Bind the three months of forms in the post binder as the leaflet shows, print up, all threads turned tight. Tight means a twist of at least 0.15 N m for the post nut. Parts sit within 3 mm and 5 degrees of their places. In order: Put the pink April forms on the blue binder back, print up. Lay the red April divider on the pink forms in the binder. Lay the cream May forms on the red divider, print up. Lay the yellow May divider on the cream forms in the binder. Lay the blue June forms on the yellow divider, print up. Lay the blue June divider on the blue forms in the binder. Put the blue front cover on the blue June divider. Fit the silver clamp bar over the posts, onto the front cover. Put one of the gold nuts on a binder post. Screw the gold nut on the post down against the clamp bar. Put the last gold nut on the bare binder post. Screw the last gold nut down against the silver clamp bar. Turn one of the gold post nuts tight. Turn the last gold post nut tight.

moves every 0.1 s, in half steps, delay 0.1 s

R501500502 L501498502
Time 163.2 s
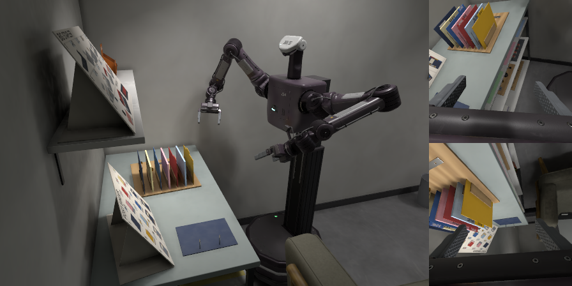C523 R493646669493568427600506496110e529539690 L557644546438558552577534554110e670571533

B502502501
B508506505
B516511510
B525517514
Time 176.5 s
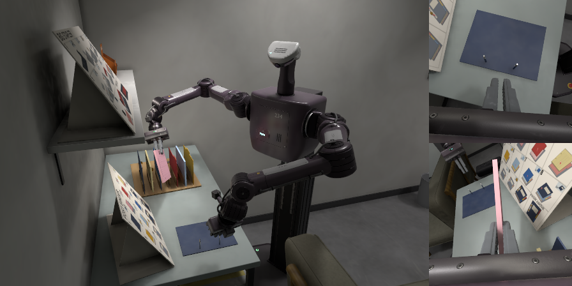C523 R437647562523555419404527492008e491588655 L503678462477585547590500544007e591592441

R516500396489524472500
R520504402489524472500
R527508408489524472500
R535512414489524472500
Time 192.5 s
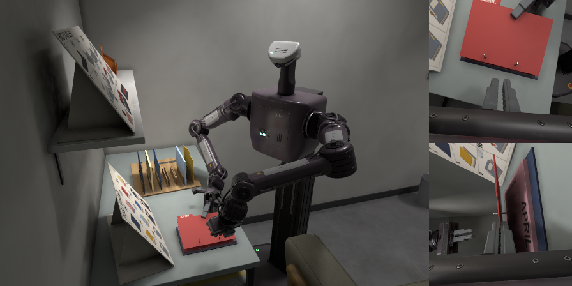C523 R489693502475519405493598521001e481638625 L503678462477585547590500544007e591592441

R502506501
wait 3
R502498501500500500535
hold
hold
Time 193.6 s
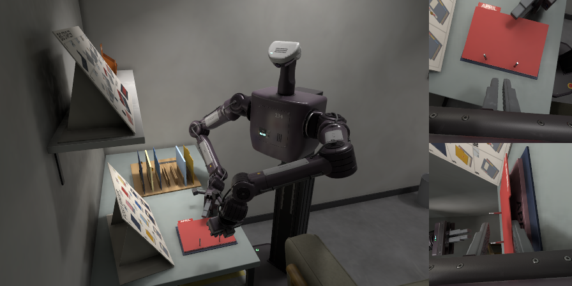C523 R489695502475520405493597522036e481638624 L503678462477585547590500544007e591592441

hold
R503500505
R504500514
R507498525
R512498539
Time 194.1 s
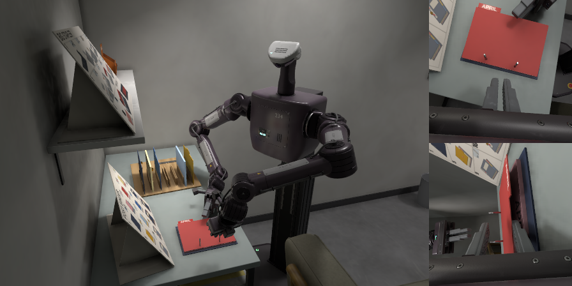C523 R490695504475520405493597522036e482638625 L503678462477585547590500544007e591592441

R514490554501498502500
R510476565505496506500
R503460568511492512500
R494448565517486520500
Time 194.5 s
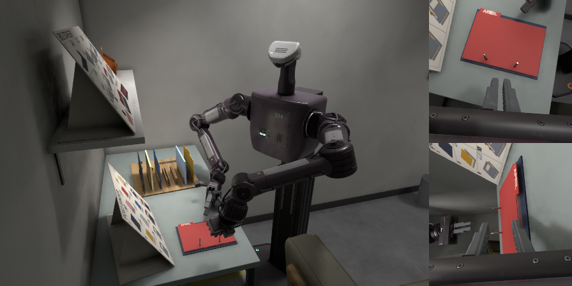C523 R492691516477522405490596525036e482631633 L503678462477585547590500544007e591592441

R485438560520482525494
R481438553522482525500
R479440550522480525500
R477442550520480525500
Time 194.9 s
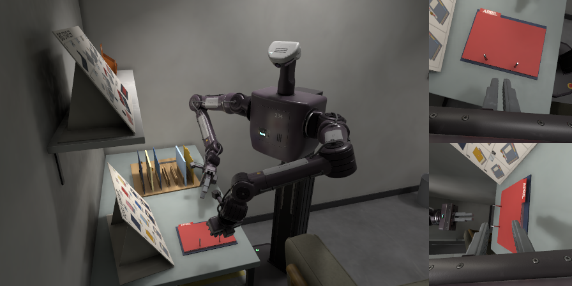C523 R488678529484534407469588537036e481608645 L503678462477585547590500544007e591592441

R470442552518480524500
R463442556518476524500
R456442558514474523500e566404530
R449442560512474524500
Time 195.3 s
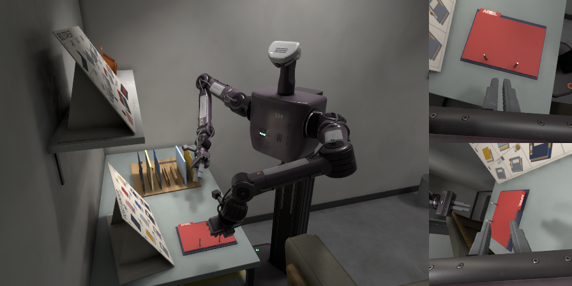C523 R480666541492545411447574542030e491582654 L503678462477585547590500544007e591592441

R442444564508472523500
R437448565507470521500
R432450563505470520500
R430454563503468520500
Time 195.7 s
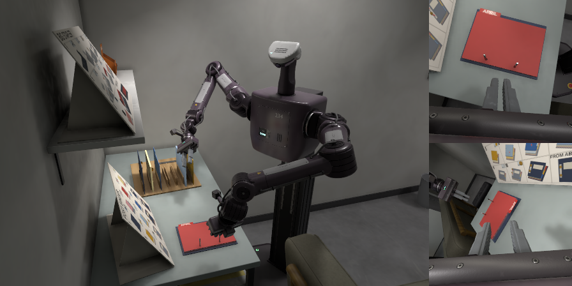C523 R467654555503550413428561532030e504566657 L503678462477585547590500544007e591592441

R430460561503468520500
R433466560505470520500
R436474556507470521500
R437482553508470521500
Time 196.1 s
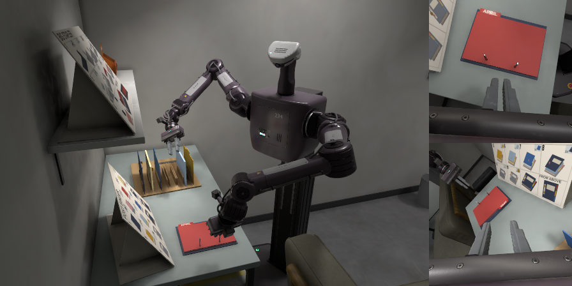C523 R451646569516554418414548515030e505563656 L503678462477585547590500544007e591592441

R439490547510472522500
R442498543512472522500
R447506541512474524500
R450512537514476525500
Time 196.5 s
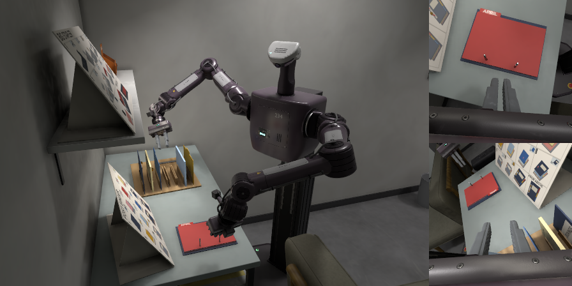C523 R437645580523564427405533498030e497561649 L503678462477585547590500544007e591592441

R450516536516476525500
R451520534517476526500
R451526532516478525500
R451530532516478525500
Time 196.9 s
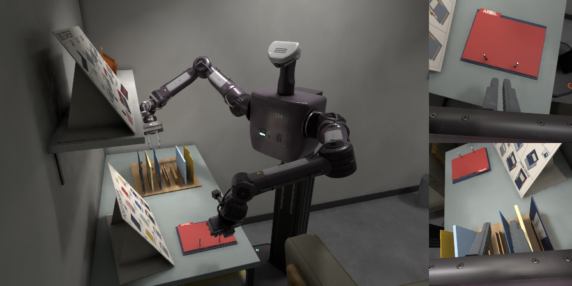C523 R425649587523576439403515483030e488557639 L503678462477585547590500544007e591592441

R453538532516478525500
R458552530514480523500
R469562520511486518500
R486568511e467534478
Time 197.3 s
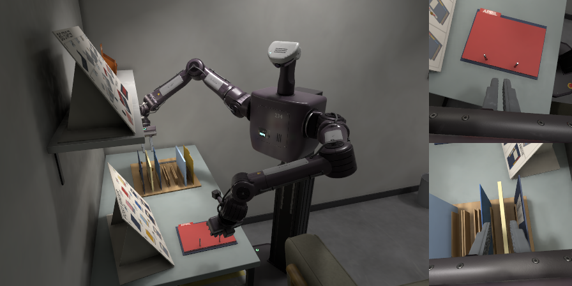C523 R415660594518586451405502468030e480559630 L503678462477585547590500544007e591592441

R501558504
R506538502
R504518499
hold
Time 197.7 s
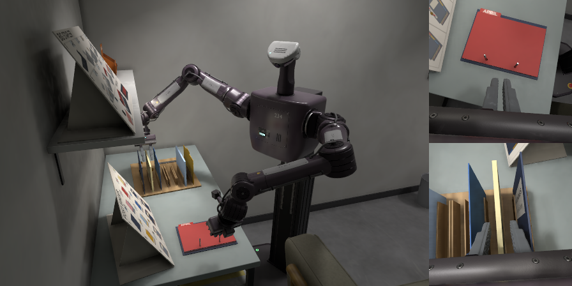C523 R414671595516587453405500467030e475565628 L503678462477585547590500544007e592592441

hold
hold
R504498501
hold
hold
R504498499
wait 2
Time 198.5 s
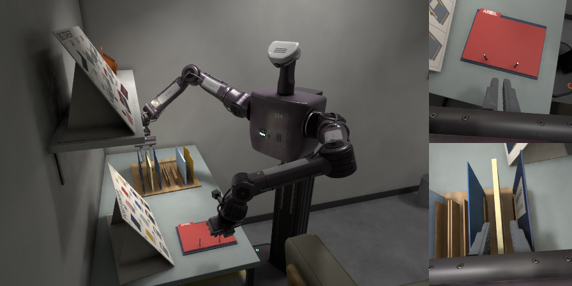C523 R414672595516587453405500468030e475565628 L503678462477585547590500544007e591592441

hold
R504496501500500500470
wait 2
R504498499
hold
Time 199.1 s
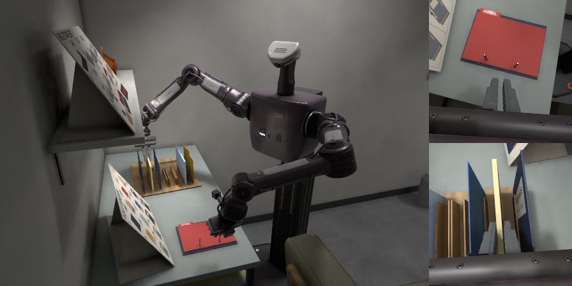C523 R414672595516587453405500468008e475565628 L503678462477585547590500544007e591592441

hold
R504494499
R505486497496500499500
R506462493488500497500
R508434488481500494500
